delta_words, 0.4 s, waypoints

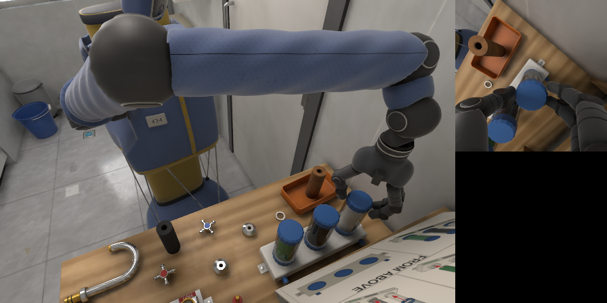R 308 540 345, -1 100 0, 83 1 -55, 56, tips 0 -40 177, 15 39 178, -15 38 178. Base. Camera 1530, -3 71 70, 100 4 0

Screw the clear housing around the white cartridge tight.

R right 1 near 1 tipaway 1 ccw 48 open 9t500496500i500505500m500505500 B500500500
